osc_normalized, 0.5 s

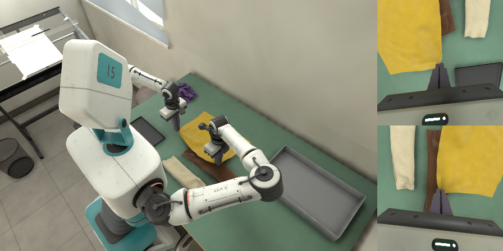R 405 -140 70, 0 0 -100, 100 1 0, 2. L 401 148 71, 0 0 -100, -100 -1 0, 2. Base. Camera -42 -532 1025, 40 52 -76, 74 -67 -7

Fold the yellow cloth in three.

[0.049, 0.011, 0.022, 0.000, 0.000, 0.000, 0.95, 0.048, 0.013, 0.021, 0.000, 0.000, 0.000, 0.95, 0.000, 0.000, 0.000]
